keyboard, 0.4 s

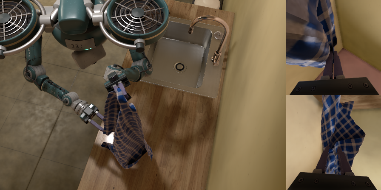R -145 1148 396, 79 8 -60, 60 0 80, 27. L -61 775 375, 25 -64 -73, 87 -18 46, 3. Camera 1458, 0 90 44, 100 0 0

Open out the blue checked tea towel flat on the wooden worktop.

R> z42 L> a1 z2
